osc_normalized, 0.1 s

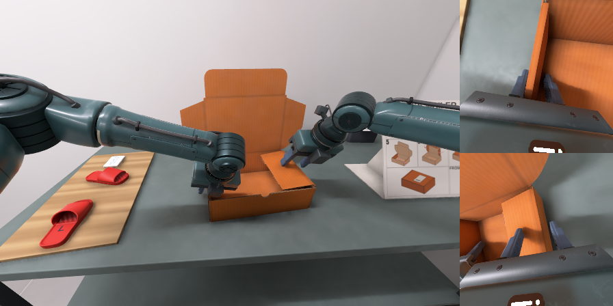R 540 -178 90, 47 24 -85, 17 -97 -17, 54. L 488 70 26, 45 29 -85, 17 -96 -24, 33. Base. Head 1 30. Camera 117 2 360, 87 2 -49, 2 -100 0

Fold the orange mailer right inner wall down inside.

[0.002, 0.006, -0.037, -0.098, -0.018, 0.003, -0.06, 0.000, 0.000, 0.000, 0.000, 0.000, 0.000, 0.42, 0.000, 0.000, 0.000, 0.000, 0.000]
